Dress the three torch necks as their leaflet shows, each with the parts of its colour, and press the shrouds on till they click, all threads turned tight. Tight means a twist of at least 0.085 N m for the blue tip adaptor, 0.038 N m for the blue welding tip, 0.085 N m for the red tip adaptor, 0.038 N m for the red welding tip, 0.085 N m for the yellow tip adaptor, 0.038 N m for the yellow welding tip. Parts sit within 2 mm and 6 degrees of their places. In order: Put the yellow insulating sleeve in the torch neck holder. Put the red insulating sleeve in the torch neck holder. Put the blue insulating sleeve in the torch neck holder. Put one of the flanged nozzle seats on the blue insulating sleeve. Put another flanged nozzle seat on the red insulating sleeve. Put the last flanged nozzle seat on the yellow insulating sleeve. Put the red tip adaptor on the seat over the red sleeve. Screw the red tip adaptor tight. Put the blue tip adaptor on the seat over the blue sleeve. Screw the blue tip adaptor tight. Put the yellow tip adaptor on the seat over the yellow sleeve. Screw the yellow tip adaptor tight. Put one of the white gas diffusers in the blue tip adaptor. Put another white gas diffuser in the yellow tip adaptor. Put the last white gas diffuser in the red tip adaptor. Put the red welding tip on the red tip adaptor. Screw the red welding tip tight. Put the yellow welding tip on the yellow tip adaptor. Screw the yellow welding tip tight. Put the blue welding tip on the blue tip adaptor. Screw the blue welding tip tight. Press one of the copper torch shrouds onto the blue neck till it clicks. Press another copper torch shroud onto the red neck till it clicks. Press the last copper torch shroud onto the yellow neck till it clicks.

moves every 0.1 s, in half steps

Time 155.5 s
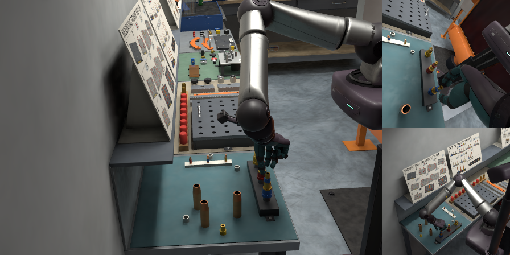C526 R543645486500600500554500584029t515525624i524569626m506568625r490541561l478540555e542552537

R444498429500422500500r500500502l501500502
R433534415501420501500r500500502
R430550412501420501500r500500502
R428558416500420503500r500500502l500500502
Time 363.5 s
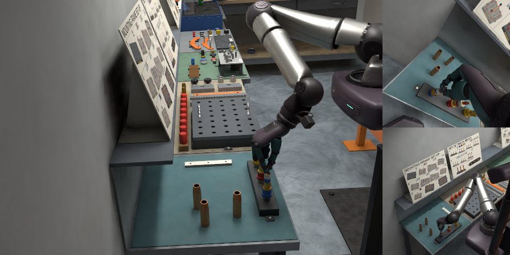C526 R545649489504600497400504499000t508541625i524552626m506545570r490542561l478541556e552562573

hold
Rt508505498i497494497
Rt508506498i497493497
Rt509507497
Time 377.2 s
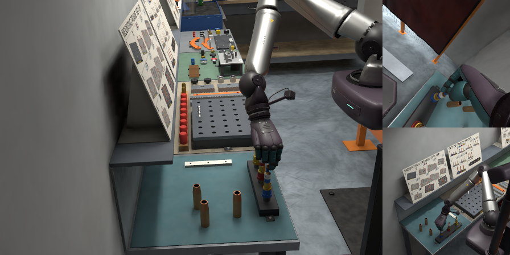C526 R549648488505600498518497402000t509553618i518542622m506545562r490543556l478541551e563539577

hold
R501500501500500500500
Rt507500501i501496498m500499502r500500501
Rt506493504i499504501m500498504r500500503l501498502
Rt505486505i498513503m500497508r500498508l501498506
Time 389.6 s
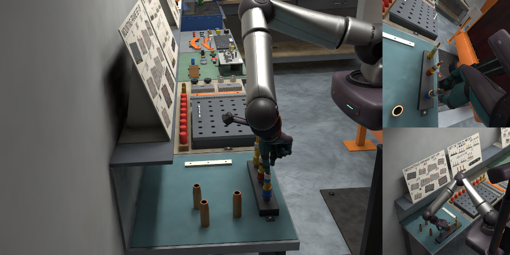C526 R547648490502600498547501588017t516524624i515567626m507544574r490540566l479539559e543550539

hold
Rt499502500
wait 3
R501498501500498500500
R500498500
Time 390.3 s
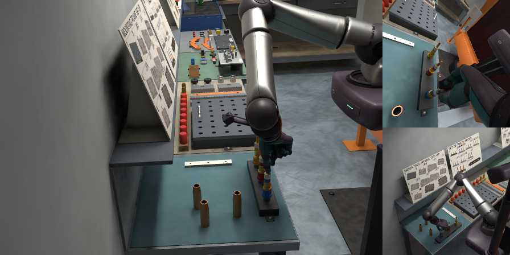C526 R547648490502600498546501589014t515526624i515567626m507544574r490540566l479539560e543550539

R499498501500496500500
R499500501
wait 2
R501498501
R499498501
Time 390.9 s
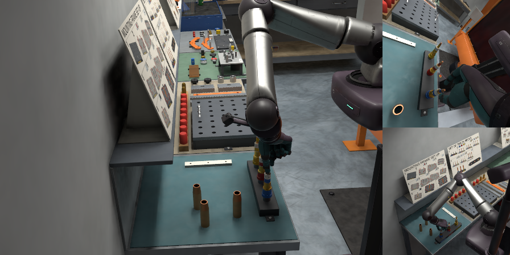C526 R547648490502600498545500589014t515526624i515567626m507544574r490540566l479539560e543550539

hold
hold
hold
Rt500502500i500496500
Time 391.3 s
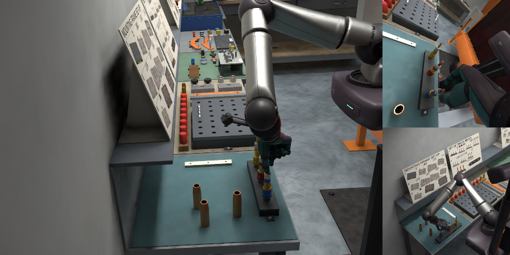C526 R546648490502600498545500589014t515526624i515567626m507544574r490540566l479539560e543550539

Rt500505500i500494500
Ri500493500
Rt500504500i501493500
Rt500499500i501493500
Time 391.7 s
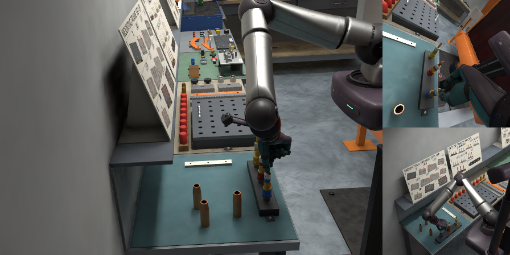C526 R546648490502600498545500589007t515530624i515560626m507544574r490540566l479539560e543550539

Rt500499500i501493500
Ri501493500
Rt500504499i500496498
Rt501511498i502491497m500500498r500500499l500500499
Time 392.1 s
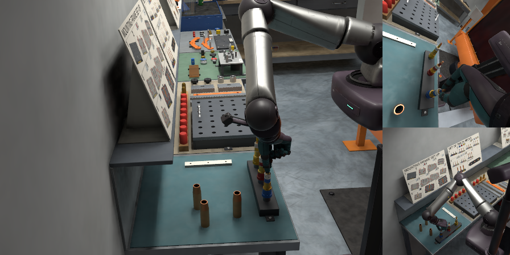C526 R546648490502600498545500589003t515530624i517552625m507544574r490540566l479539560e543550539

Rt500506500i500498500m499500500r500500501l501500500
Rt501505499i501494499r499500500
Rt501511497i501488496m500500498r500500498l500500498
Rt502517494i503482492m501500497r500500497l500500497
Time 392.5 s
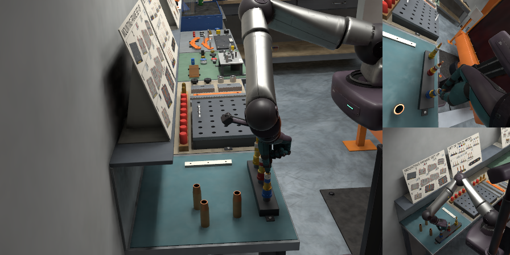C526 R546648490502600498545500589000t515531624i517550625m506544573r490540565l479539558e543550539

R503500503r500500497
Rt502519494i503482492m500500497r500500497l501501497
Ri503482492m500500497r500500497
Rm500500497l501501498
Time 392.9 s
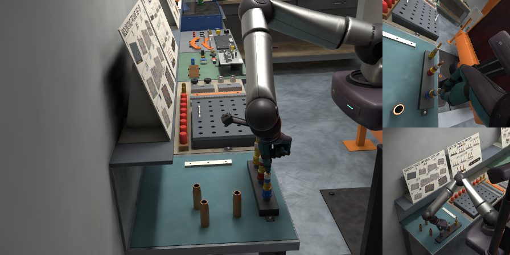C526 R546648490502600498545500589000t514532624i517549625m506544569r490540561l479540555e543550539

Rm500500497r500500497l500500498
hold
Rm500500497r500501497l500500498
hold
Rm500500497l500501498
hold
Rm500501498r499501499
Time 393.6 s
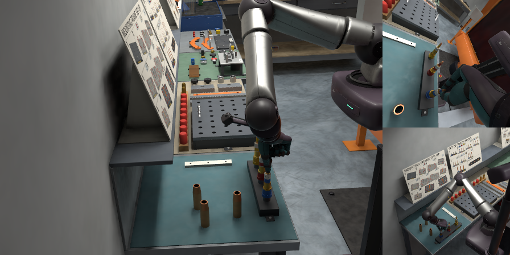C526 R546648490502600498545500589000t514532624i517549625m506544563r490541557l478541551e543550539

hold
hold
R501498501499502501500r500501499
R501500501500510500500
R501500501500520500500
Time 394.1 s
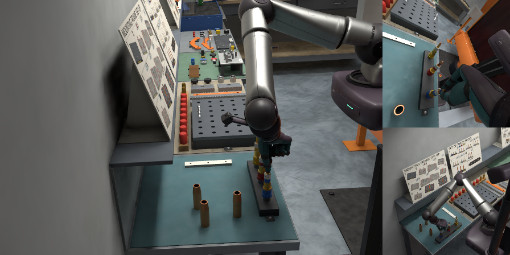C526 R546648490502600498548501588000t514532624i517549625m506545563r490542556l478541551e543550539

R501500501500526500500
R501498501500528500500
R503498503500528500500
R503500503501528499500
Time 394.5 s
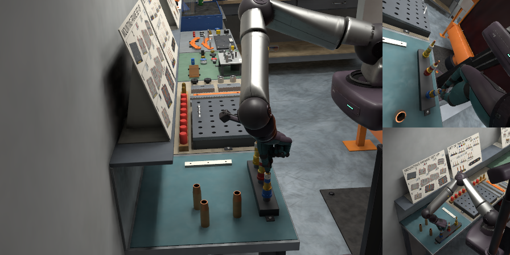C526 R546648490502600498559500581000t513532624i517549625m506545563r490542556l478541551e543551541

R501500501501528499500
R501500501501528499500
R500498503500528500500
R501498504500528500500
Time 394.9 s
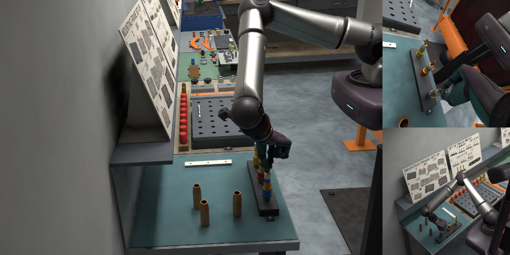C526 R546648490502600499573499568000t512532624i517549625m506545563r490542556l478541551e543552542

R501498504500528500500
R503500503500528500500t506519494r500501500l500501500
R501500501501528499500
R501498504501528499500
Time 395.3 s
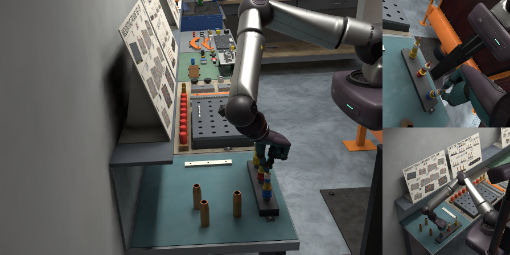C526 R547648490502600499583499556000t511532624i517549625m506545563r490543556l478542551e543552545

R500498503501528499500
R501498501500528500500t508519494
R501498501500528500500
R501498501500528500500
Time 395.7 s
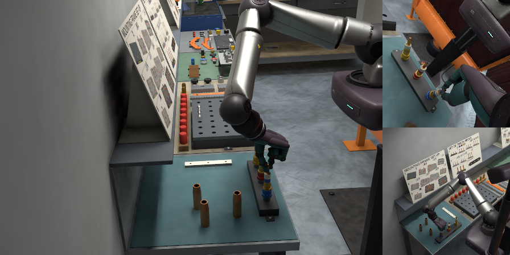C526 R547648489503600499591498541000t511532624i517549625m506545563r490543556l478542551e544553547

R500498503500528500500
R501498501500528500500
R503498503500528500500
R503498503501528499500
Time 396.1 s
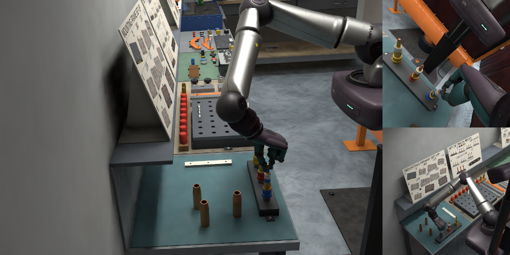C526 R547648489503600499596498526000t511532624i517549625m506545563r490543556l478542551e545553550

R503498503501528499500t509518494i503483492
R501498501501526499500
hold
R501498504t510519494
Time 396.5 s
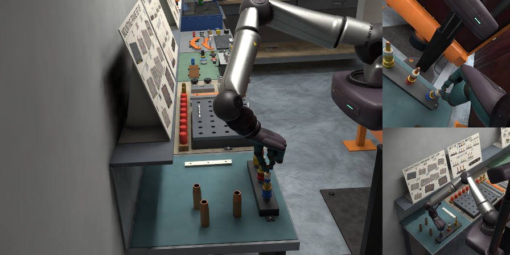C526 R547648489504600499599497513000t511533624i518549625m506545563r490543556l478542551e545553552

hold
hold
R501498504501510501500
R503498503503540500500
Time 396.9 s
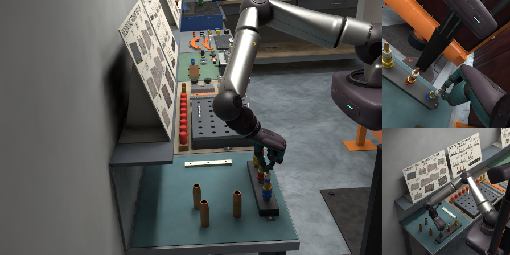C526 R547648489503600499599497512000t512533624i518549625m506545563r490543556l478542551e545553553

R501498501503572500500t511518494
R501498501503594497500
R500498503503600497500
R500498503503602497500
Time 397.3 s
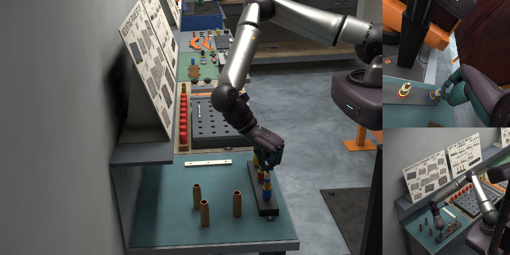C526 R546648488504600500592496460000t512533624i518549625m506545563r490543556l478542551e549551562

R500498503503600497500
R500498503503596497500
R500498503503590497500
R500498503503588497500
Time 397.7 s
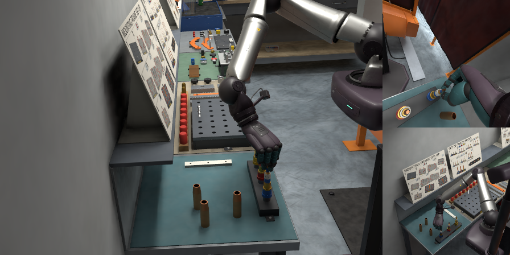C526 R546648488505600499563496422000t512533624i518550625m506545563r490543556l478542551e556547572

R500498503501584499500t511518494
R500498503503580500500
R501498501503576500500
R501498501503574497500
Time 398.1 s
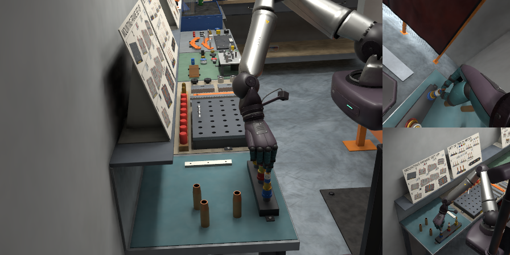C526 R545648487505600499515498401000t514533624i518550625m506545563r490543556l478542551e562540575

R503498503501568499500
R503498503501548499500
R506498503
hold
